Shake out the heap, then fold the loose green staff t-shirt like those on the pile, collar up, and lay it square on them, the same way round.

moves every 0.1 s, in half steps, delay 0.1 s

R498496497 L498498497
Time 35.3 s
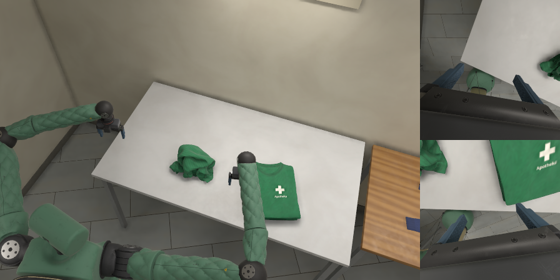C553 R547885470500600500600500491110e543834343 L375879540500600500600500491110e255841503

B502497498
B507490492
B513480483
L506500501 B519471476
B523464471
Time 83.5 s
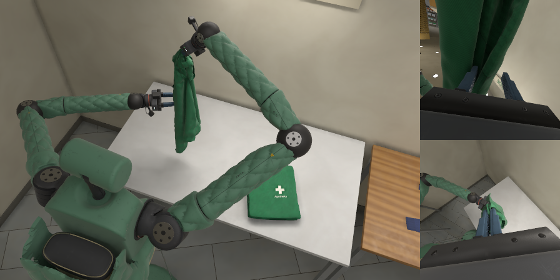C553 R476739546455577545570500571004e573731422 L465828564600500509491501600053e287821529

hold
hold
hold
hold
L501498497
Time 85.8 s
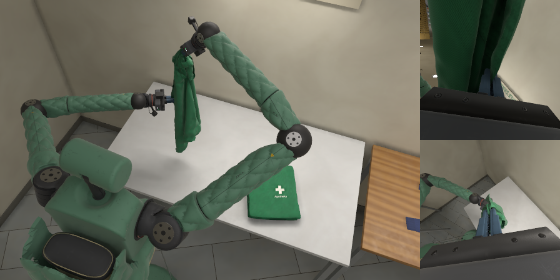C553 R476739546454577545570500571004e573731422 L468828564600500509491501600003e290822531

hold
hold
hold
hold
hold
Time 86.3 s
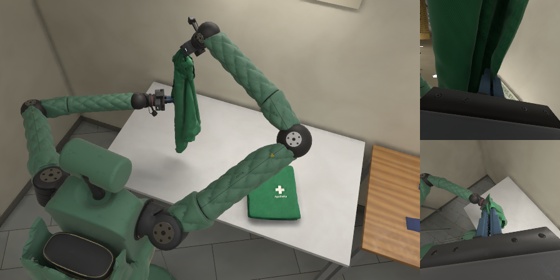C553 R476739546454577545570500571004e573731422 L469828564600500509491501600003e290822531

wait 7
R504500494500498500500 L486488498501502506500
R509504491499496498500 L471478500501506513500
R511504491499494498500 L463474502500506515500
R511504491499494498500 L467474500500506515500e492388502
R511504490497496497500 L468474502500506515500e495394498
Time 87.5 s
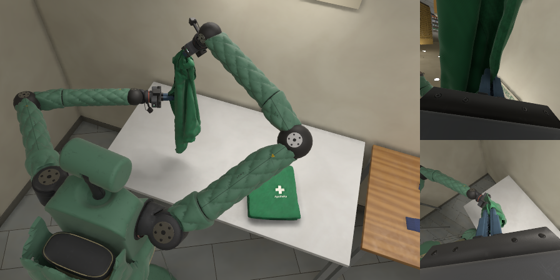C553 R478740545454577544569500573004e574732422 L463825564600507506494500600003e286805531

R514506491497496497500 L466472503501506517500e502388495
R514506491499494498500 L468472502499506518500e503396492
R514506491499494498500 L468470502499506518500e506400489
R515504489498494496500 L465464501500508520500e509398485
R518510487497494497500 L462462500501508522500e509400481
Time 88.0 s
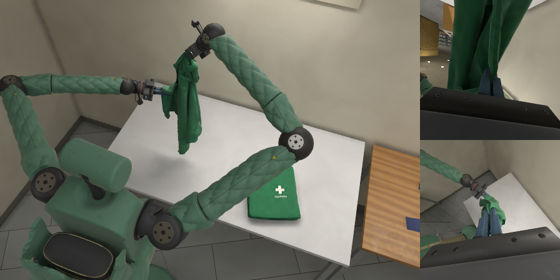C553 R481742544454579540565500576004e576734421 L454818566598522501499499600003e283777527

R518510487497494497500 L460456499502508523500e510404478
R520510486497492495500e501504506 L459452497503510525500e513410476
R525512486497490495500e496494500 L457448498504512527500e517408475
R526510486497490495500e497496499 L455442499507512530500e521406468
R526510484497488495500e501508506 L455438499509512529500e516424473
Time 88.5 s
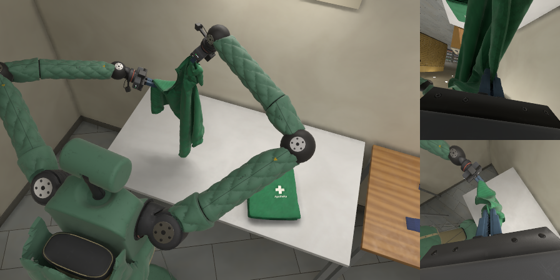C553 R487746541455583533559500581004e577734418 L441805566589545493509498600003e282745515

R526512486497488495500 L457436498509512529500e510452480
R529512487497488497500 L460436499511512528500e508472490
R529512487497490497500 L465436496511512528500e509482496
R526512486497490495500 L469434495508512527500e514488502
R526512484497488493500 L478434490508512527500e522492510
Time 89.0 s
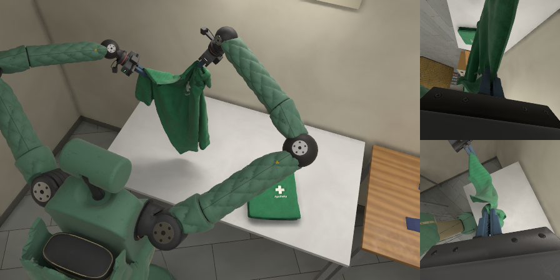C553 R494750538455585526550500586004e580738417 L430789566573567489521493598003e280735508

R526512486497488495500 L484428485505510526500e532484512
R526512486497488495500 L489428485504508527500
R527512483497488493500 L491426484503506525500
R527512483497488493500 L492426484503506525500
R526512486497488493500e498500510 L492424484503506525500e557444496
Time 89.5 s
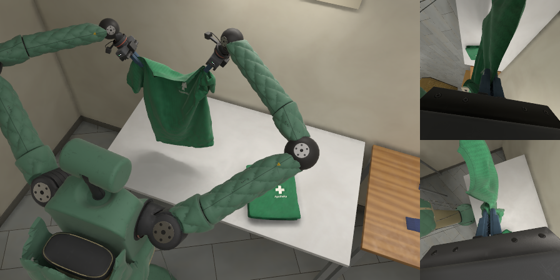C553 R502755535458589519540500592004e581740416 L426770564554583487530496595003e287725506

R521510488497488495500e494490505 L493432485501506522500e556450496
R515506489498492496500e492488506 L493452490500504515500e541478508
R506502493498496496500e492494510 L493474494500502509500e528500518
R499498498
L496498500
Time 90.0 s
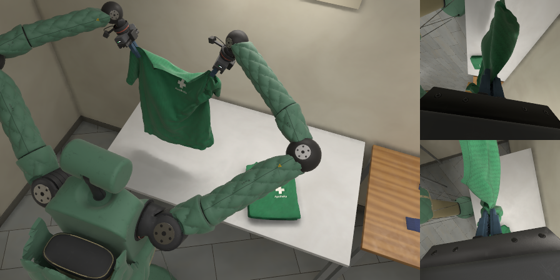C553 R506757533460591514533500594004e581737414 L425757561540591486534500594003e293718504

hold
hold
hold
hold
R496496495 L499494494
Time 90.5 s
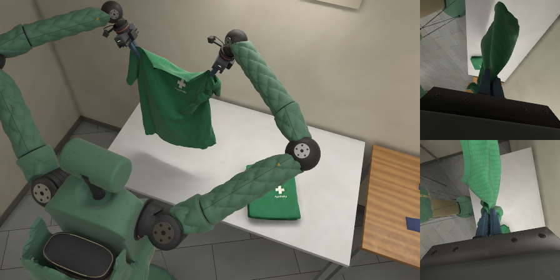C553 R506757533460591514533500594004e581737414 L425758562540591486534500594003e293718504

hold
hold
hold
hold
hold
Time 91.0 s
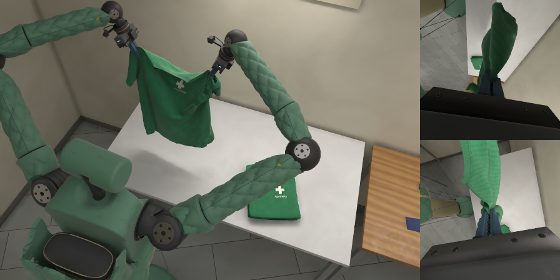C553 R506757533460591514533500594004e581737414 L425757562540591486534500594003e293718504

hold
hold
hold
hold
hold
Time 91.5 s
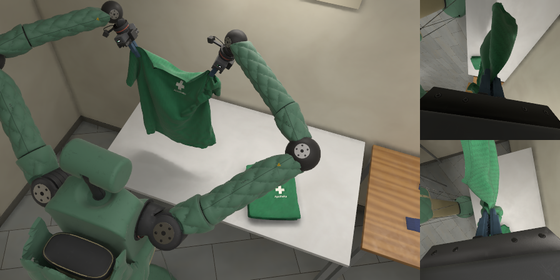C553 R506757533460591514533500594004e581737414 L425757561540591486534500594003e293718504

hold
hold
hold
hold
hold
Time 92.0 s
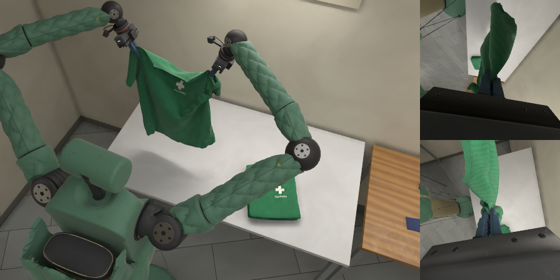C553 R506757533460591514533500594004e581737414 L425757561540591486534500594003e293718504

hold
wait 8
R499492503 L484494509
R498488510 L472488524
R494486511502500499500 L464486528
R491476504 L464478517
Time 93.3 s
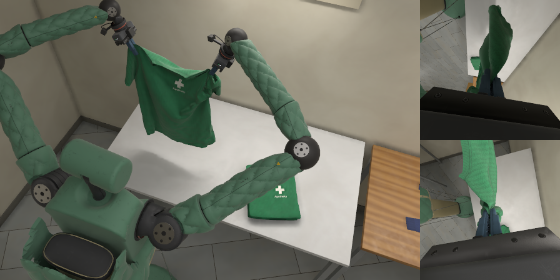C553 R506756535460591514533500594004e580737415 L421756565540591486534500594003e292719504

R481432469 L466434474e495486485
R477408447 L473406446e497474475
R506504508 L506504508e531504523
R537622589 L537622589e568542581
R521556550 L523556549e536520540
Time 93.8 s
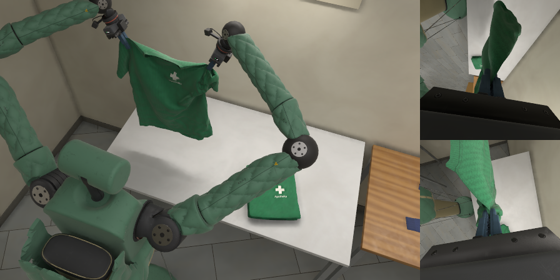C553 R504751534461591515533498594004e578733414 L416751565540591487534499594003e289717501

R481408445 L482408447e478472462
R481436449 L481438449e488482479
R511576533 L509576533e544532557
R511562533 L511564534e545528554
R484424452 L483424453e497480479
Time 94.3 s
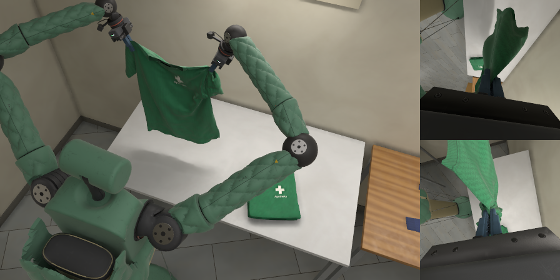C553 R506758538461591514533500594004e579736417 L418758570540591486534500594003e291720505

R484426452 L483426453e492478477
R516566539 L514564540e540526550
R530620583 L531622582e561544575
R516550539 L515550537e525518530
R495482485 L495482485e495494494
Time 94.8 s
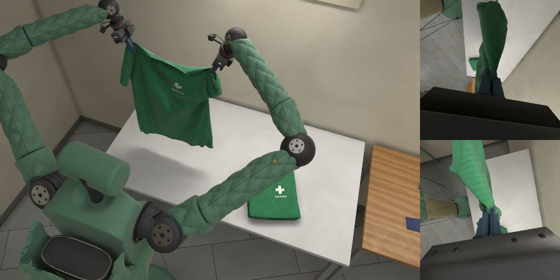C553 R507761542460591514533500594004e578738420 L420761573540591486534500594003e294722508

R486464460 L485466463
hold
hold
hold
L505506511
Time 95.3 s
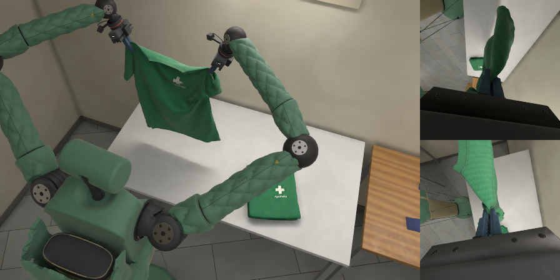C553 R505756537461591515533499594004e579736417 L418756568540591487534499594003e291720505

hold
hold
hold
R497492488 L495492489
L496492491
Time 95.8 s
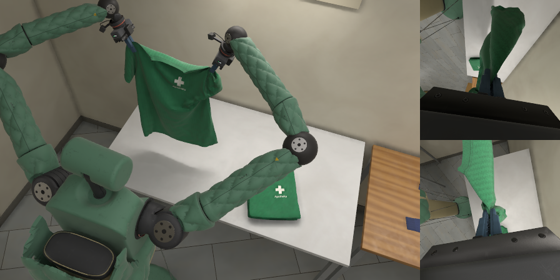C553 R506758540460591514534500594004e579736417 L419758571540591486534500594003e291720505

hold
hold
hold
R502500504
hold
